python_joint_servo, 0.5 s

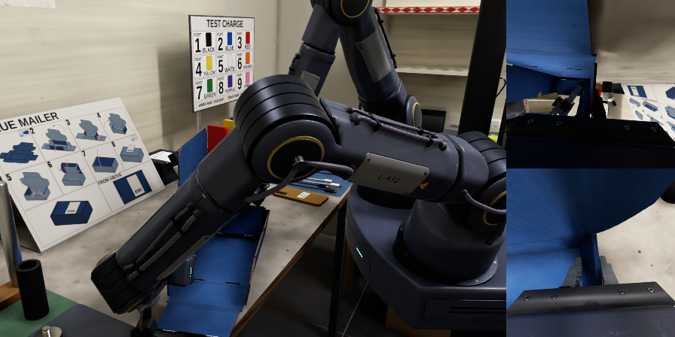R joints -53 54 -40 127 24 -13 13, 449 -109 42, 53 -8 -84, -18 -98 -2, 30. L joints 18 65 7 74 37 70 46, 522 82 48, -16 -90 -40, 98 -18 2, 3. Torso joints 470. Base. Camera 381 771 469, 1 -95 -33, -100 -1 1
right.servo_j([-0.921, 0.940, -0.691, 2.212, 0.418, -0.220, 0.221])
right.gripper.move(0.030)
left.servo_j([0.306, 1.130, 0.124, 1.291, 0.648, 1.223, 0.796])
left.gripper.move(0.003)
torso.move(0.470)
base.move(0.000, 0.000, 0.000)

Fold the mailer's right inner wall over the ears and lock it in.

right.servo_j([-0.914, 0.994, -0.684, 2.220, 0.429, -0.300, 0.236])
right.gripper.move(0.015)
left.servo_j([0.298, 1.125, 0.119, 1.289, 0.640, 1.225, 0.802])
left.gripper.move(0.001)
torso.move(0.469)
